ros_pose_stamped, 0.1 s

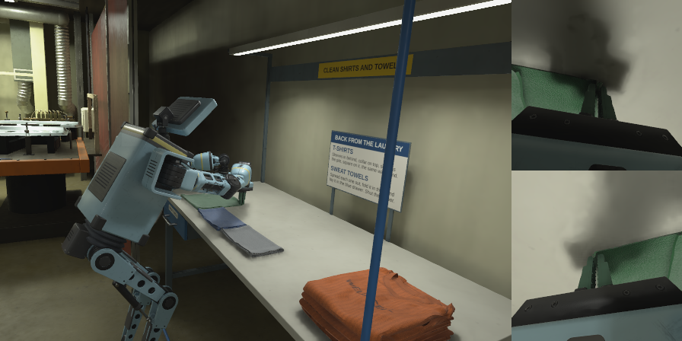R 623 16 815, 1 6 -100, -99 13 0, 6. L 650 260 815, 1 1 -100, 99 -13 1, 7. Base. Camera -528 -1572 1404, 60 77 -20, 79 -61 6
right_pose: {position: {x: 0.6232, y: 0.0161, z: 0.8155}, orientation: {x: -0.660, y: 0.751, z: 0.020, w: 0.023}}
right_gripper: {position: 0.0061}
left_pose: {position: {x: 0.6496, y: 0.2596, z: 0.8153}, orientation: {x: 0.752, y: 0.659, z: 0.005, w: 0.001}}
left_gripper: {position: 0.0072}
base: {forward: 0.0000, left: 0.0000, turn_left: 0.000}

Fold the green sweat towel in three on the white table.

right_pose: {position: {x: 0.6212, y: 0.0155, z: 0.8114}, orientation: {x: -0.660, y: 0.751, z: 0.021, w: 0.021}}
right_gripper: {position: 0.0067}
left_pose: {position: {x: 0.6479, y: 0.2607, z: 0.8103}, orientation: {x: 0.751, y: 0.660, z: 0.004, w: -0.002}}
base: {forward: 0.0000, left: 0.0001, turn_left: 0.000}
